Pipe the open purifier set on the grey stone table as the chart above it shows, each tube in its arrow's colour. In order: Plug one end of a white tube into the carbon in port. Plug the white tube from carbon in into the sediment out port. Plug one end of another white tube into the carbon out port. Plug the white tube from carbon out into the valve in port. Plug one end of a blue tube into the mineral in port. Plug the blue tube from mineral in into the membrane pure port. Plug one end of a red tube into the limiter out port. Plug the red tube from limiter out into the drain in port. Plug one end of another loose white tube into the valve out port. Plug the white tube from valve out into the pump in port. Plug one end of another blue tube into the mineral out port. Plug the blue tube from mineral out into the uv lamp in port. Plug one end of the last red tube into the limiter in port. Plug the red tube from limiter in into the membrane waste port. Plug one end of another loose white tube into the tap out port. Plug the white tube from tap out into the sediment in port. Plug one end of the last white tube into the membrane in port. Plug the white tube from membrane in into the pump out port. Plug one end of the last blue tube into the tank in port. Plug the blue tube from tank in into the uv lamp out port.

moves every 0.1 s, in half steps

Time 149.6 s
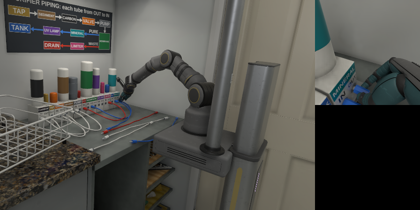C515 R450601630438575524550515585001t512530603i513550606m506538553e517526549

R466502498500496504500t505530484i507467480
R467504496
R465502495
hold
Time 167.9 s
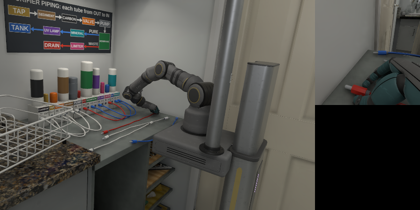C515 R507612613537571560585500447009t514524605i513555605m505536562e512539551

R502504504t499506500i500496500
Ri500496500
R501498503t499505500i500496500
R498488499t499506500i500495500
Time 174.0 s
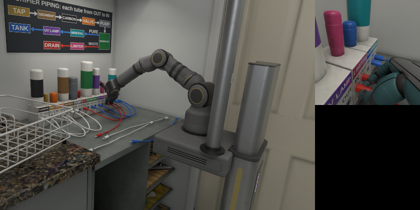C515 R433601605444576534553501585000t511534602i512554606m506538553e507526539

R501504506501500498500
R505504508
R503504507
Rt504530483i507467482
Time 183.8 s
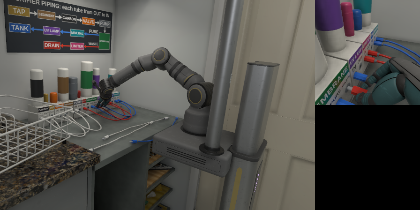C515 R426601587440575527554514583003t512528605i513549606m506538553e508524539

R481498507t504524490i504477489
R478498505501498503500t505527488i506473487
R477498502t505529486i506470484
R475498503501496503500t506532483i507467481
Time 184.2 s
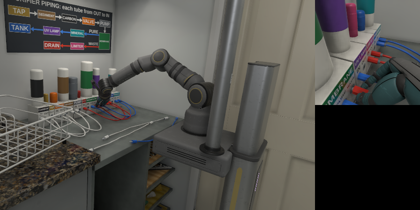C515 R424601588439575527554514583002t512530604i513550606m506538553e507526539

R473498502501496503500t507534481i508465478
R474498500i508464478
R475498499t506532482i508463477
R472498499
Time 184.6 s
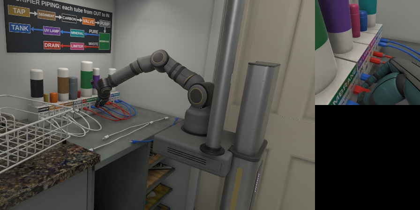C515 R423601588439575527554514583000t511532603i513551607m506538553e506527539

R472498499500496504500
R472496499
R479498499
R486498501501496503500
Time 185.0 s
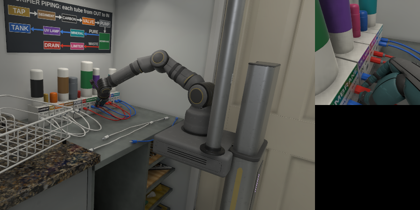C515 R422601588439574527554515583000t510533603i513553607m506538553e506527539

R492500502500498500500
R497500505
R501502506
R504502505500498500500
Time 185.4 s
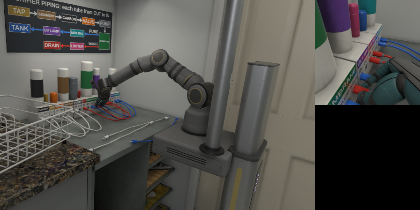C515 R423601588439575526554514583000t511532603i513551606m506538553e506526539

R504502505
hold
R500500504500500500500t505532482i508464478
R500500504
hold
Rt503526488i506472486
R501500503t501509497i502490497
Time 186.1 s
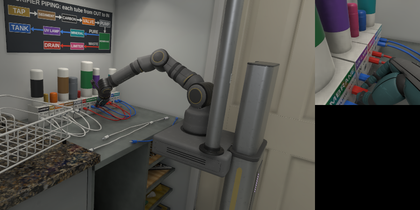C515 R424601588439575527554514583002t512530604i513550606m506538553e507526539

Rt500499500i500501500
R503500502i500501500
Rt500499500i499502500
R503494502t500499500i499502500
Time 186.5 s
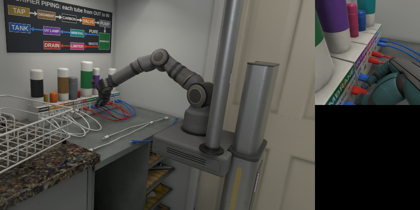C515 R424601588439575527554514583005t512527604i513551606m506538553e507526539

R506488501t500496499i499506499m500500501
R518472497502496501500m500500502
R535460493506490506500t501498500m500499506
R558454486517478515500t501500500i500502499m500499504
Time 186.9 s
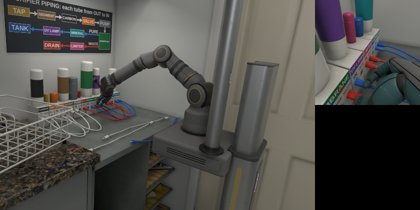C515 R427596587437573526551513585011t512524604i512557605m506537556e510521539

R580456481523466524500i500498500m499499506
R597468475533454527500t500501500m499500504e583416480
R606480473535446526500m499500504e584440498
R608490470539438524500m500500502
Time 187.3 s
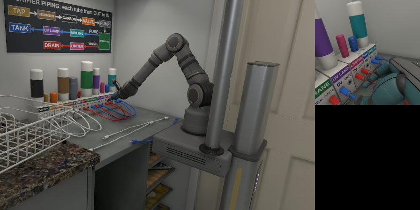C515 R443590584421557520525500597009t513524604i512555605m505536561e523507536

R607494467541432521500i500499500m500500502
R609496464539428512500
R610496462535428505500
R609498464529428495500
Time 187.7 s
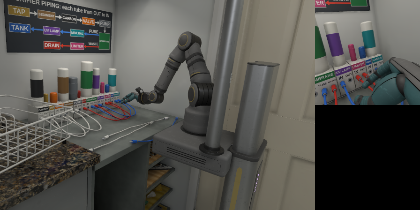C515 R462589577413550497485478596008t513524604i513554605m505536562e537503540

R610502467521428485500
R606504469513428475500
R605508471505428465500
R600510475496430460500
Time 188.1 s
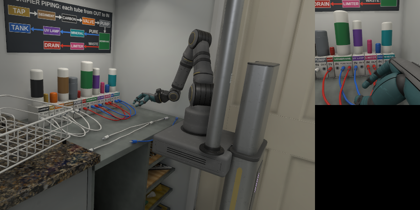C515 R481590570429562467444477579008t513524604i513554605m505536562e548500537

R593514479490432459500
R578518484487442464500
R561520488486454470500
R542520493488470481500
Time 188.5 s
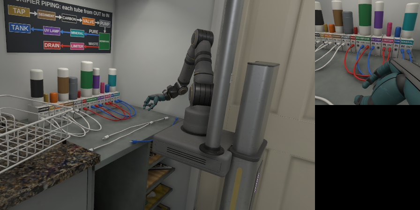C515 R495593566457571443418497558008t513524604i513554605m505536562e550499536

R524516496495482490500
R510510499498492496500
hold
hold
hold
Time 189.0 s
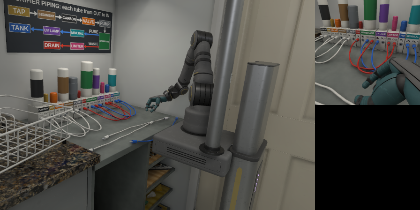C515 R498595566462571440416500554008t513524604i513554605m505536562e550500538

B500502500
B501509500
R498500499 B502521500
B503535500
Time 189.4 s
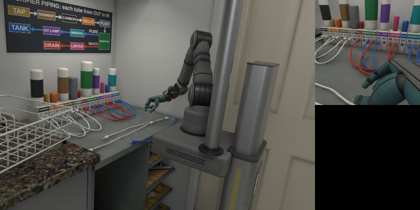C515 R497595565462570440416500554008t513524604i513554605m505536562e548500535

B504547500
B505556501
B505562501
B505565500
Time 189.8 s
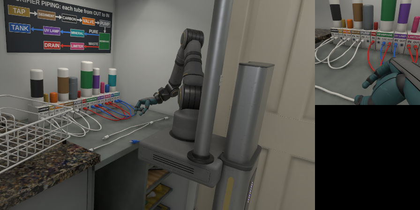C515 R482595545462571440415500553008t513524604i513554605m505536562e535500518

B506566500
B506563500
B505557501
B504547500
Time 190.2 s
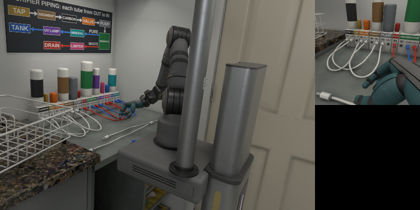C515 R466595524463571440415500553008t513524604i513554605m505536562e519500497

B503536500
B502524500
hold
hold
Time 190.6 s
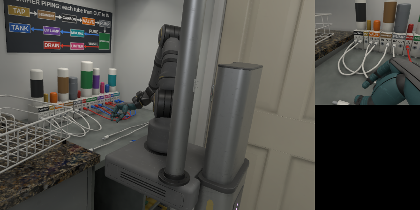C515 R459595515463571440415500553008t513524604i513554605m505536562e512500488

hold
hold
hold
hold
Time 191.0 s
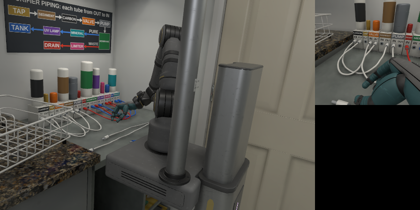C515 R460595516462571440415500553008t513524604i513554605m505536562e512500488

hold
R494514491500498500500t500498501i500502500
R487530483500496500500
R477548472500492500500t500498500
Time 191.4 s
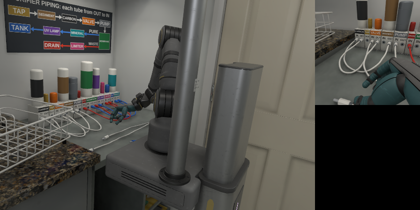C515 R459597514463571440415500552010t512523605i513555605m505536563e512501489

R473558467500490500500
R473560464500490500500
R476556466500492500500
R483546475500494500500
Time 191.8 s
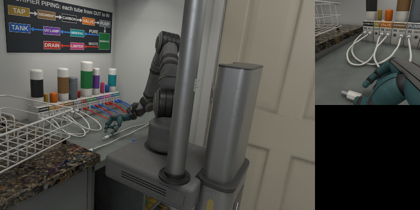C515 R454608508467570437412500547011t512522604i513556605m505536563e510506496

R489534484
R494522491
R497514493
R498508496
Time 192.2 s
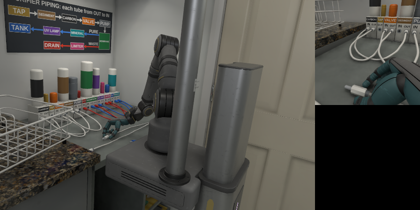C515 R453612506467570437411500546011t513522604i513556605m505536563e509509499

hold
R498504499
hold
Rt499500501
Rt499502501i500497500
R499504497t499505500i500495500
R498506496t499506500
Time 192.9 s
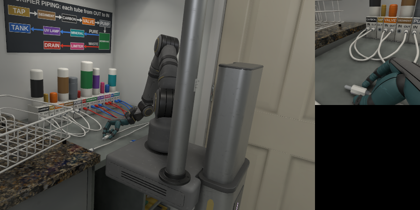C515 R453612506467570437411500546009t514524605i513554606m505536563e509510499

Rt499507500i500494500
R499504497i500493500
R499498497t498506500i500493500
R500490500t499508497i501491497
